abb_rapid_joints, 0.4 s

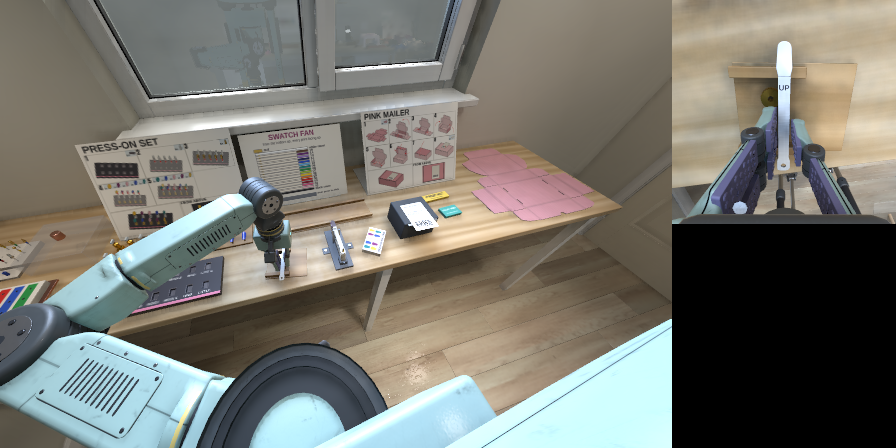R joints -61 89 90 125 91 91 132, 622 -8 32, 0 0 -100, -26 -97 0, 14. Torso joints 581. Base. Camera 230 -28 589, 63 -24 -74, -35 -94 0
MoveAbsJ [-61.4,88.8,89.6,124.9,90.9,90.9,131.6], vmax, fine, tool0;
g_MoveTo 14.3;
Set_torso [580.5];
Set_base [0.0,0.0,0.0];

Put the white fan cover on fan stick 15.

g_MoveTo 6.4;
